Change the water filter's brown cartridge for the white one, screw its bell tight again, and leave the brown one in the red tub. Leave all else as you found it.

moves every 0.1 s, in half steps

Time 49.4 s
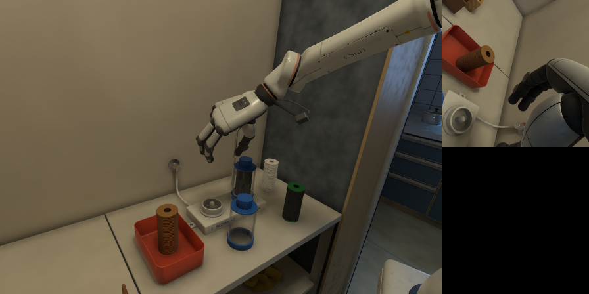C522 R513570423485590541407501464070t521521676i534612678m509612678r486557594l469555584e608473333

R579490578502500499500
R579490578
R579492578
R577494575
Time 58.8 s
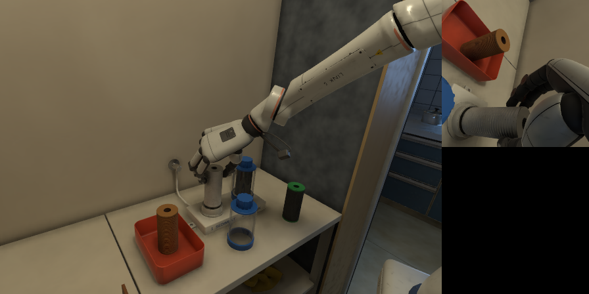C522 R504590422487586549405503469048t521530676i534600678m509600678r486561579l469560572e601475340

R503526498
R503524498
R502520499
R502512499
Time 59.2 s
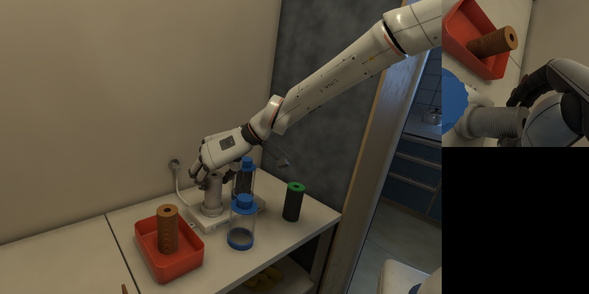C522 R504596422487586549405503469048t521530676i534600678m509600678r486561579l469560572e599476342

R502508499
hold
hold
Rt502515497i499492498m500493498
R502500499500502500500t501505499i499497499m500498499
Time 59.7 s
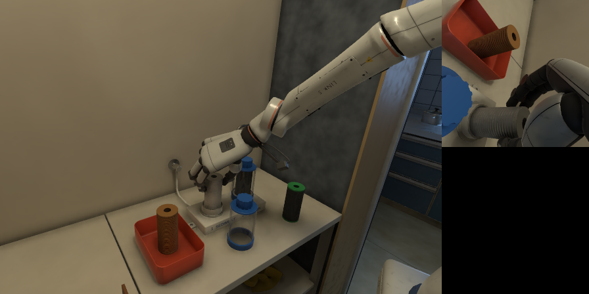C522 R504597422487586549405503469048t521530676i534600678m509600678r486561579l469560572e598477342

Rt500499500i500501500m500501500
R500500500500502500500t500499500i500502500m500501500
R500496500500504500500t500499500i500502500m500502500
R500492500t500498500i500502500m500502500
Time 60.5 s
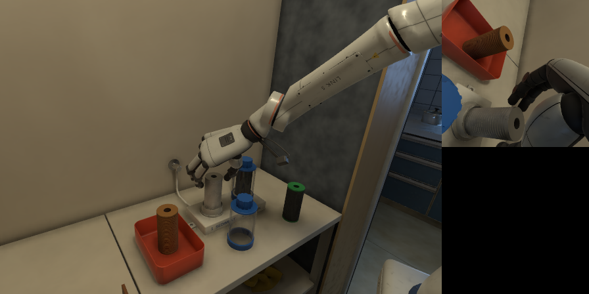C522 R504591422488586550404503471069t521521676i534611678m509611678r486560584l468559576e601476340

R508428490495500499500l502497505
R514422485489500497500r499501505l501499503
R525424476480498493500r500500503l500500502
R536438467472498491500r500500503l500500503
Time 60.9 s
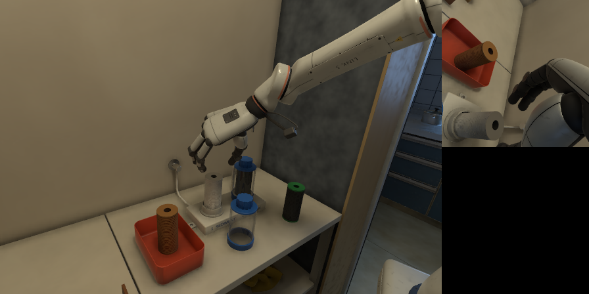C522 R506577419489589544404503470070t521520676i534612678m509612678r486558591l470556581e607474334

R545456459467498492500
R552472450463498489500r500499501l501499501
R555498448463498489500l501499501
R552520450466498490500
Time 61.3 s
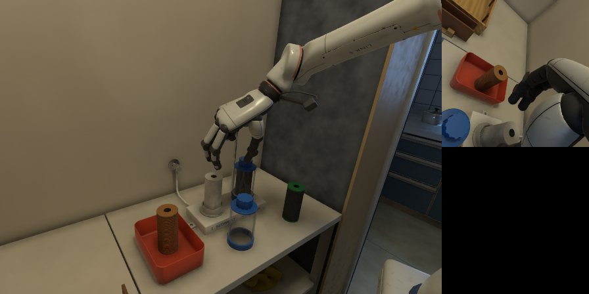C522 R518570406495598519405501468070t521520676i534612678m509612678r486557594l470555584e610473331

R545534459469498491500
R536538467474498492500
R524532478483498494500
R513524487491498496500
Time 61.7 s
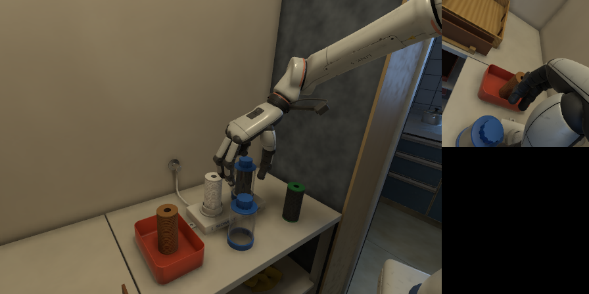C522 R526577398499600502406500466070t521520676i534612678m509612678r486557594l470555585e609473334

R507510496
hold
hold
R501500497
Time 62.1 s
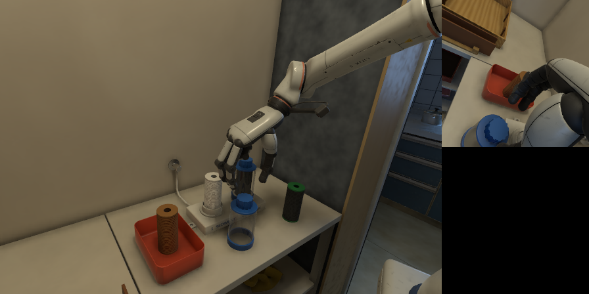C522 R527579398500600500406500466070t521520676i534612678m509612678r486557594l470555585e608473335

Rt500503500i499497500m500498500
R500506500t500505500i499495500m500495500
R501512502i500495500
R502522499t500500501i500501500m500501500
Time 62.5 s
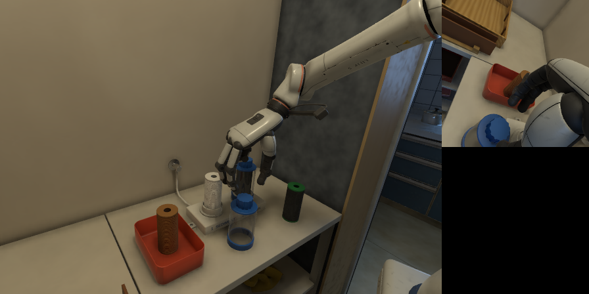C522 R527581398500600500406500466062t521524676i534607678m509608678r486557594l470555585e608474335

R502528499t501505500i500498500m500499500r500500499l500500499
R502536499t500501500i500499500m500498500r500501500l500501500
R500540500t500504500m500498500
R503538501t501511499i500494500m500494499r500501497l500501497
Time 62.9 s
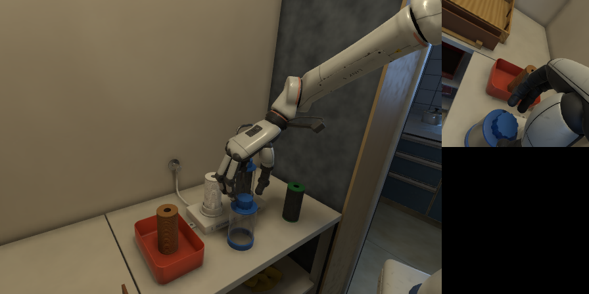C522 R527588398500600500406500466059t521526677i534606678m509607678r486557593l470556584e606474338

R502528499t500503500i500499500m500499500r500499500l500499500
R502518499t500497500i500501500r500499501l500499501
R500512500
hold
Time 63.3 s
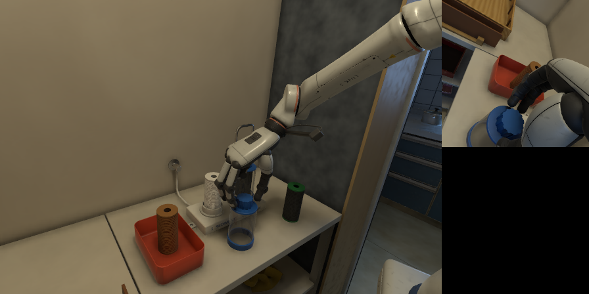C522 R527594398500600500406500466057t521527676i534606678m509605678r486557594l469555585e604475341

R502500499
hold
hold
Rt500503500i500498500m500498500
Rt500508500i500492500m500492500
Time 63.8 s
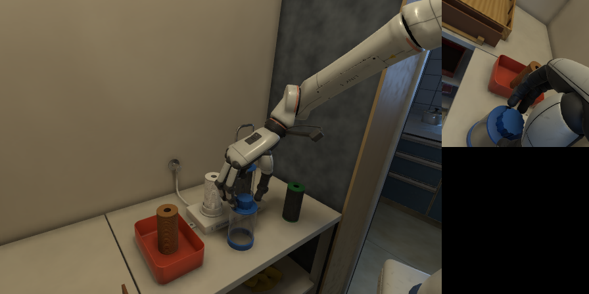C522 R527593398500600500406500466057t521527676i534606678m509605678r486557594l469555585e604475341

Rt500512500i500488500m500489500
Rt500511500i500488500m500489500
Rt500510500i500488500m500489500
Rt500502499i500499499m500499499
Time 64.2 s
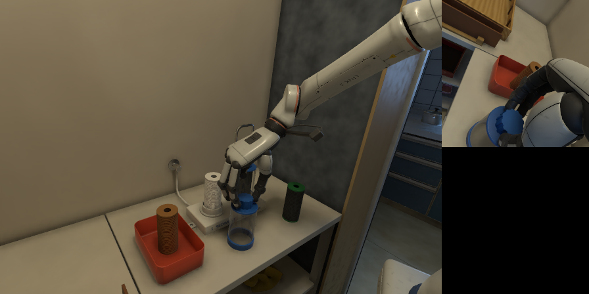C522 R526593398500600500406500466037t521536678i534594679m509594679r486557594l469555585e604475341

Rt501513496i499496498m500497497r500501497l501501497
Rt502523493i498492497m499493496r500500496l501501496
R502496499t502524493i498489497m499490496r500500496
R502488499t502523494i498487497m499488496r500500496l501501496
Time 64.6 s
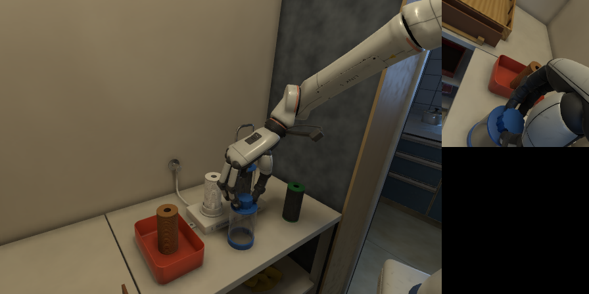C522 R527593398500600500406500466035t522539676i534596678m508595677r486557590l470556581e604475341

R502476499r500500496
R500456500500498500500r500500496l501501497
R500438500500496500500r500501496l500501497
R500422500500496500500
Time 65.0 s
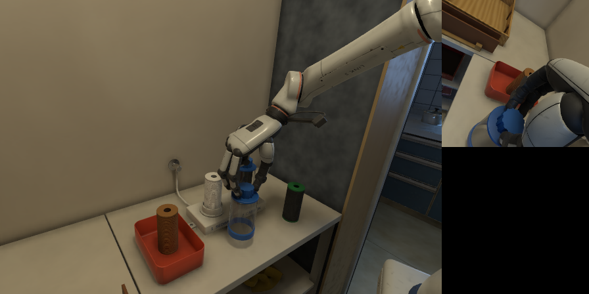C522 R527583398500600500407500464035t521538676i534595678m508595677r486558585l470558576e607474337

R502412499500496500500r499501496l500501497
R501408502499496498500
R496408505497494499500r499501497l500501497
R488410512497492499500
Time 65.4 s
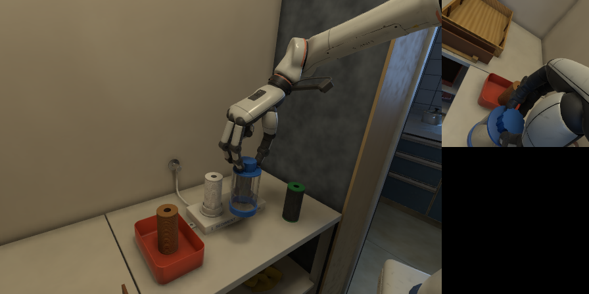C522 R526563399500600500408500460035t521538676i534595678m508595677r486558581l469559573e610473333

R480416521499492498500r500502498l500501498
R467428534499490498500
R456440547500488500500
R446456558498488501500r499502499
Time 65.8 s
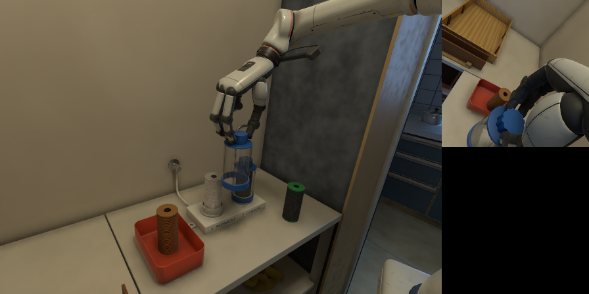C522 R518548407500600500412500453035t521538676i534595678m508595677r486560580l469560572e604475340

R441470565498490501500
R445490563500492500500
R453504554501494502500
R465512539501496502500
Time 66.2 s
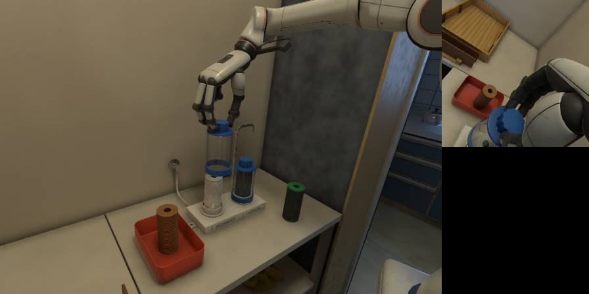C522 R506547420501600499415500448035t521538676i534595678m508595677r485561579l469560572e592483356

R479516527501498502500
R490514515
R499510505
R502504499
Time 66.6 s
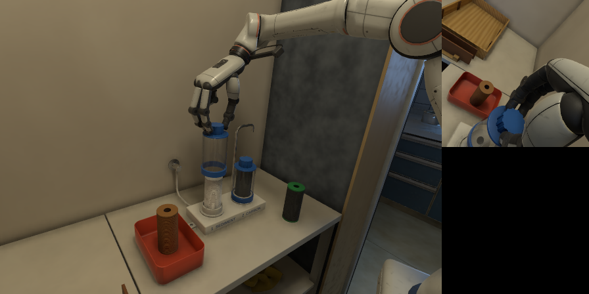C522 R504550423500600499415500447035t521538676i534595678m508595677r485561579l469560572e589486361

hold
hold
R503504498
R504512495
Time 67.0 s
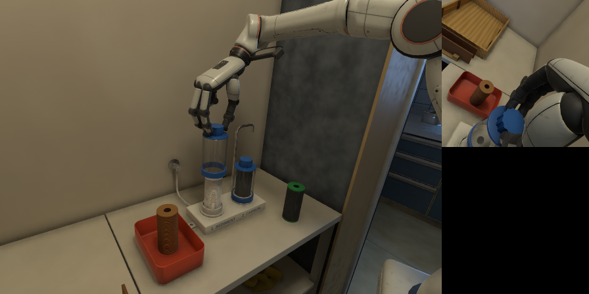C522 R504551423500600500415500448035t521538676i534595678m508595677r485561579l469560572e589486360

R504526495
R504540495
R503554498
R503560498
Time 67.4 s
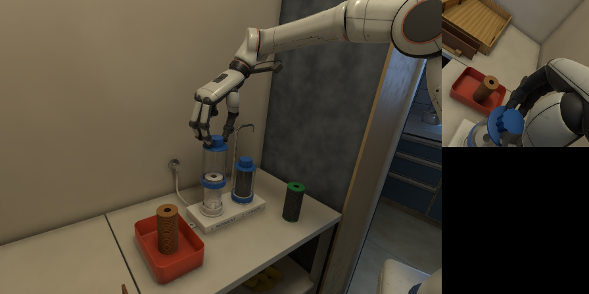C522 R505559422500600500415500448035t521538676i534595678m508595677r485561579l469560572e590486360

R502566499501498502500
R502564499501496502500
R502556499500492500500
R503544498502484499500
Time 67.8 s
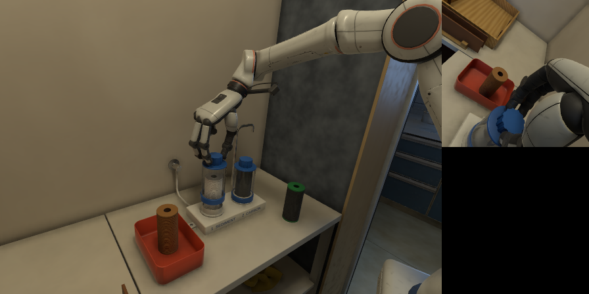C522 R505575422500600500418500443035t521538676i534595678m508595677r485561579l469560572e588488363

R503532498500474500500
R502520499501468502500
R501512502500466500500
R502504499500464500500
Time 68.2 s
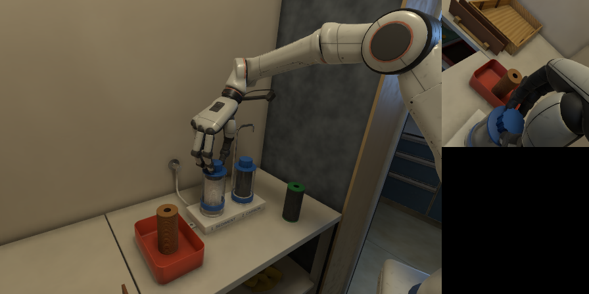C522 R505580422500600500434500425035t521538676i534595678m508595677r485561579l469560572e583493368

R502502499500464500500
R502500499499464498500
R500498500499466498500
R500498500499468498500
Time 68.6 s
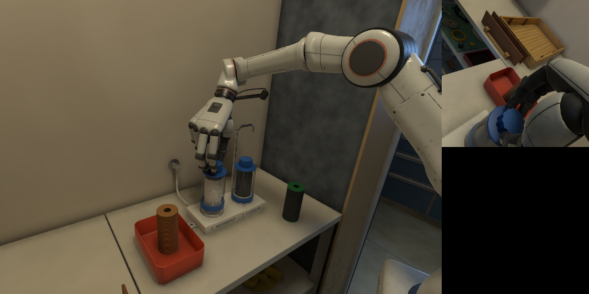C522 R505580422499600500456500410035t521538676i534595678m508595677r485561579l469560572e578500373

R502498499499476498500
R502500499499484498500
R502498499
hold
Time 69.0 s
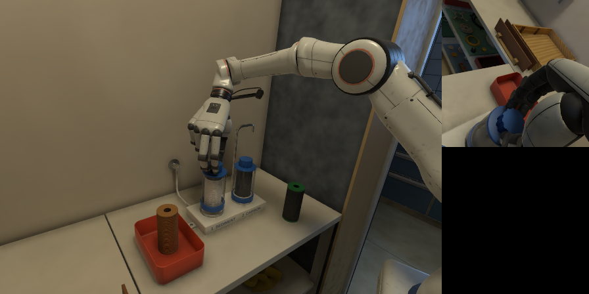C522 R505580423500600500466500406035t521538676i534595678m508595677r485561579l469560572e575504375

hold
hold
R500502500t501523494i498486496m501489497
R498508501
R498510501
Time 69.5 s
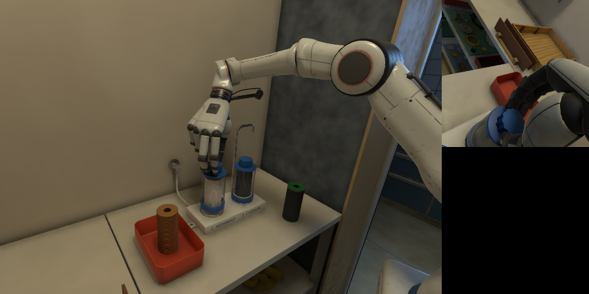C522 R505581423500600500466500406035t521538676i534595678m509595678r485561579l469560572e574504375

R500508500
R500504500501506502500
R500500500501512502500
R500500500500522500500
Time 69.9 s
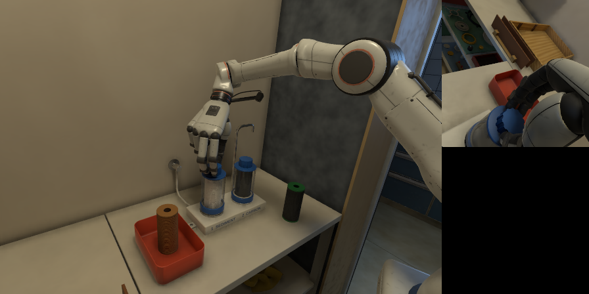C522 R504582423500600500461500408035t521538676i534595678m510595678r485561579l469560572e575504375

R502500499500536500500
R503502501502560499500
R503502501503580501500
R502502499501588502500
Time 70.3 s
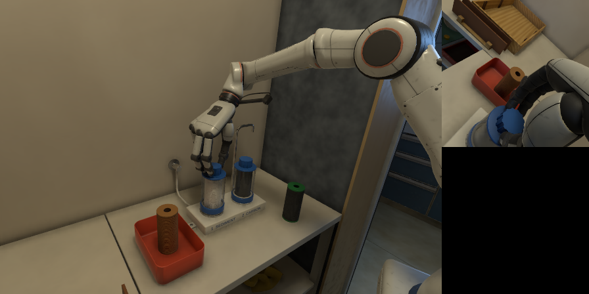C522 R504583423501600499427501432035t521538676i534595678m510595678r485561579l469560572e583494368

R503502501501592502500
R503502501503590501500
R502502499505586501500
R502502499505578501500
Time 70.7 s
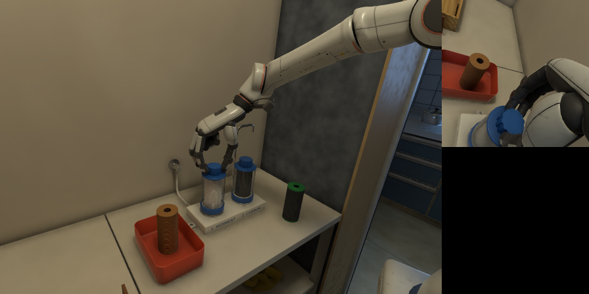C522 R504582423501600499400501492035t521538676i534594678m510594677r485561579l469560572e593481353

R502502499503570501500
R503504501503560501500
R503504501503552498500
R503504501503546498500
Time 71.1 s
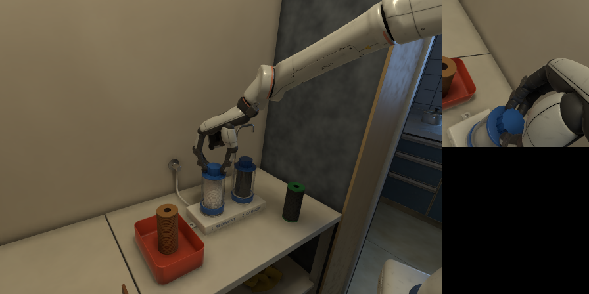C522 R504582423500600499408500539035t521538676i534594678m510594677r485561579l469560572e598477343

R503504501502542499500t503524494i498488497
R504504500502538499500
R503504501503534498500
R503504501502534496500
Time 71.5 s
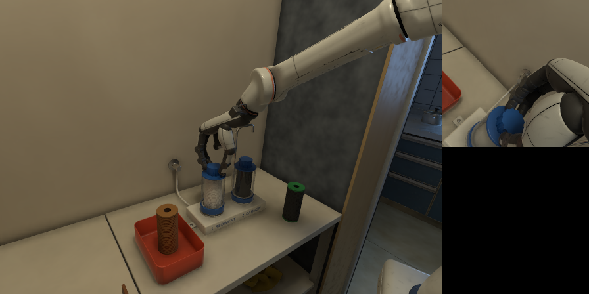C522 R504582423499600499422500562035t522538676i534594678m510594677r485561579l469560572e600475339

R503504501501534497500
R503504501501536497500
R503504501501538497500
R503504501501542497500
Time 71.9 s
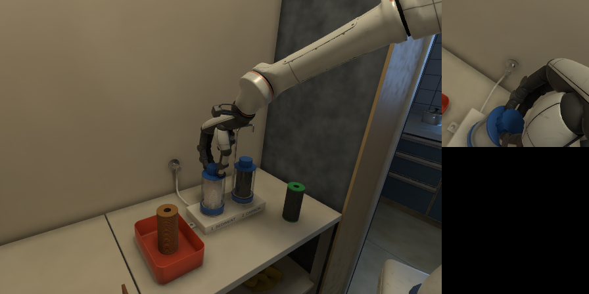C522 R504582422499600499444500583035t521538676i534594678m510594677r485561579l469560572e599475337

R503504501501548497500
R504504502502556496500
R504504502502568496500
R504504502501580497500
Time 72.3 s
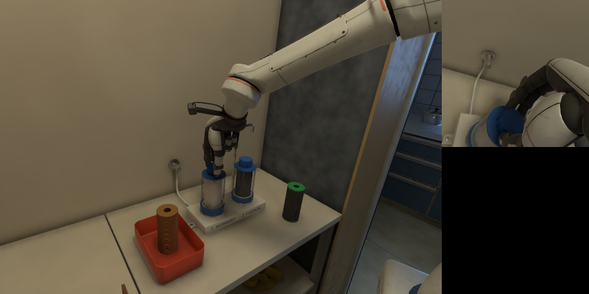C522 R504582422499600499483500598035t521537676i534594678m510594677r485561579l469560572e594477337

R504504502500592496500
R504504502501596495500
R501504502501596495500
R501504502500596496500
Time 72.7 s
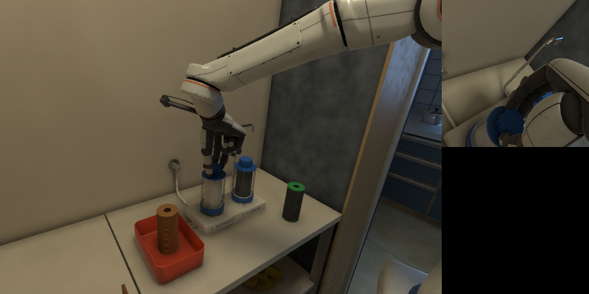C522 R504582422498600500542500591035t521537677i534593678m510594677r485561579l469560572e578484343

R504502502498596497500
R503502501498594497500
R501502502499590498500t505525493
R501502502499580498500
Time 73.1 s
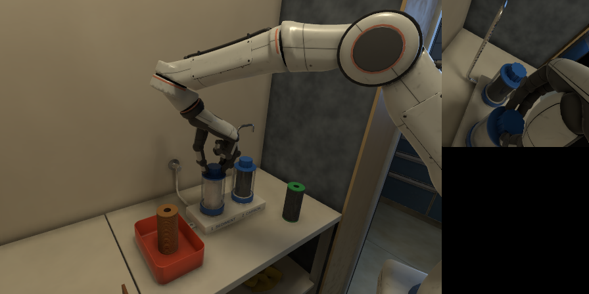C522 R504583422499600501594500533035t520537676i534594678m510594678r485561579l469560572e562499354

R501502502499562498500
R501502502497538499500
R501502502497516499500
hold
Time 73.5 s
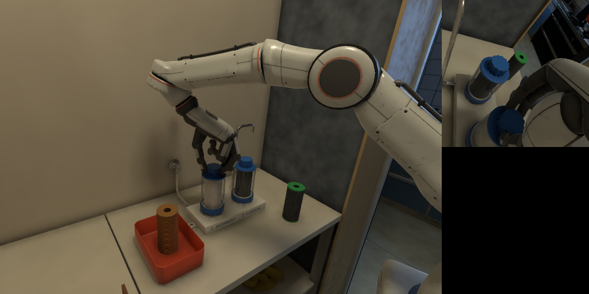C522 R504583422500600500600500502035t521538676i534594678m510594678r485561579l469560572e557508360

hold
R504500502t504519495i498490497m499491497
R504498502500498500500t502507499i499496499m500497499
R504498502500496500500t500499500i500501500m500501500
R504498502500490500500t500499500i500501500
